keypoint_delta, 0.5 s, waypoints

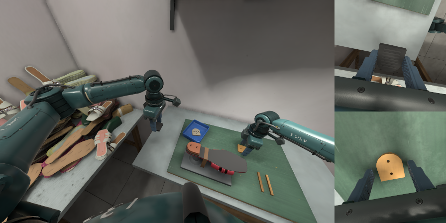R 405 522 332, 0 100 1, -41 1 -91, 62. L -48 369 354, 0 100 -1, -35 -1 -94, 46. Base. Camera 554, 0 64 77, 100 0 0

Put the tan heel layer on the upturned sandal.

R500506500489500475511499525 L500500500503500510496500490 B500500500
